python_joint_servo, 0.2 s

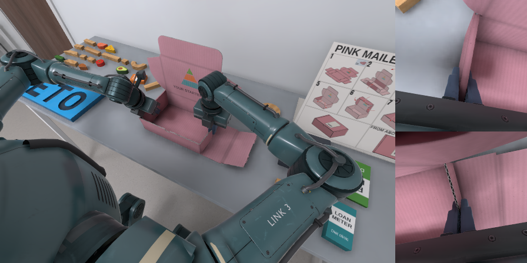R joints 85 33 -89 99 81 -87 66, 480 -118 799, 9 -1 -100, 0 -100 1, 2. L joints 82 41 -93 121 50 -81 83, 471 123 796, 52 -1 -86, -2 -100 0, 9. Torso joints 259. Base. Camera 114 -257 1303, 53 29 -80, 46 -89 -1
right.servo_j([1.491, 0.579, -1.556, 1.726, 1.413, -1.521, 1.150])
right.gripper.move(0.002)
left.servo_j([1.436, 0.713, -1.632, 2.108, 0.869, -1.412, 1.452])
left.gripper.move(0.009)
torso.move(0.259)
base.move(0.000, 0.000, 0.000)

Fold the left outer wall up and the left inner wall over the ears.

right.servo_j([1.499, 0.573, -1.551, 1.713, 1.423, -1.535, 1.143])
right.gripper.move(0.004)
left.servo_j([1.409, 0.709, -1.647, 2.090, 0.846, -1.390, 1.452])
left.gripper.move(0.007)
